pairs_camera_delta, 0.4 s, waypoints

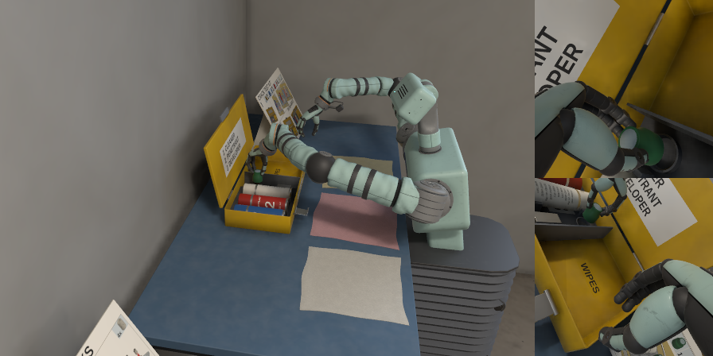R 161 -175 1939, -2 87 49, -97 10 -21, 29, tips 13 18 104, 18 60 105, 4 60 105. L -37 -25 1810, -2 87 48, 81 30 -50, 21, tips 12 -19 104, 17 -53 105, 3 -53 105. Base. Camera 946, 2 -87 -49

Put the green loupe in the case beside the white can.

R: position x=+0 y=+0 z=+0 grip=-1 thumb thumb_x=+0 thumb_y=+0 thumb_z=+0 index index_x=+0 index_y=+0 index_z=+0 middle middle_x=+0 middle_y=+1 middle_z=+0 | L: position x=+0 y=+12 z=+7 grip=-15 thumb thumb_x=+1 thumb_y=-15 thumb_z=-4 index index_x=-1 index_y=+10 index_z=-3 middle middle_x=+1 middle_y=+6 middle_z=-2 | base forward=+0 left=+0 turn_left=+0.0
